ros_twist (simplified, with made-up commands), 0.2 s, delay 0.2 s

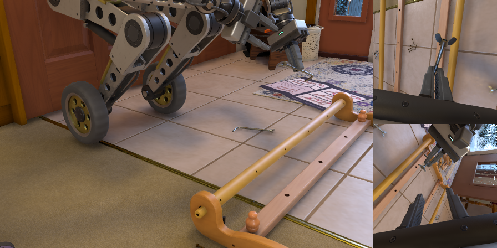R 442 57 369, 33 79 -52, 8 52 85, 42. L 456 204 265, 54 -24 -81, -82 7 -57, 5. Camera 962 -801 535, -64 67 -38, 73 68 -3

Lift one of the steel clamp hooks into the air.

right_twist: {linear: {x: -0.001, y: -0.001, z: 0.001}, angular: {x: 0.50, y: 1.19, z: -0.79}}
right_gripper: {position: 0.042}
left_twist: {linear: {x: 0.009, y: -0.080, z: 0.084}, angular: {x: -0.33, y: -0.15, z: 0.12}}
left_gripper: {position: 0.000}
